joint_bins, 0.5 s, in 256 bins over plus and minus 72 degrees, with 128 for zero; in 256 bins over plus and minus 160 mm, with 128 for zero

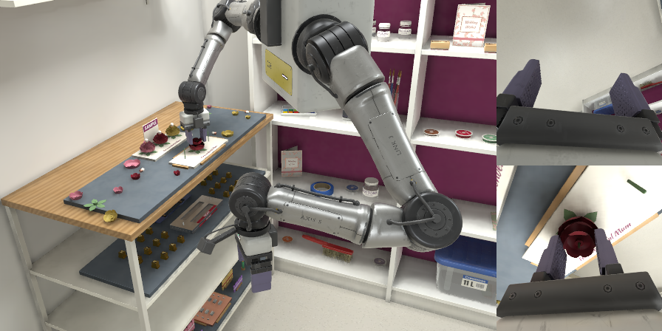R joints 19 88 -70 121 55 -50 -54, 249 -456 71, 0 0 -100, -98 -18 0, 40. L joints -22 44 1 133 42 -101 28, 266 363 112, 0 0 -100, 0 -100 0, 94. Torso joints 549. Base. Camera 462 1119 742, -22 -87 -45, -96 27 -4

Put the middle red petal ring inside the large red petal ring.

128 127 128 127 127 128 128 126 128 128 128 128 128 128 128 255 128 128 128 128
